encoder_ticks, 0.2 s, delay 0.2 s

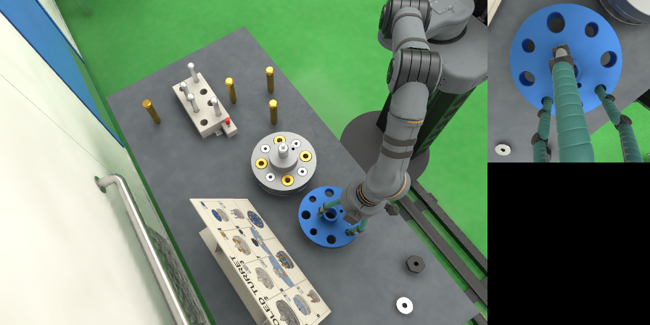R joints 2 -49 61 81 -34 45 56, 577 279 60, 20 -14 -97, -6 -99 13, 98. Torso joints 818. Base. Camera 876 463 1122, -12 -42 -90, -86 49 -11
2068,1491,2736,2964,1657,2565,2685,98,818,0,0,2048

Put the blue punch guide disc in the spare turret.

2096,1474,2581,3043,1647,2635,2599,89,819,0,0,2048
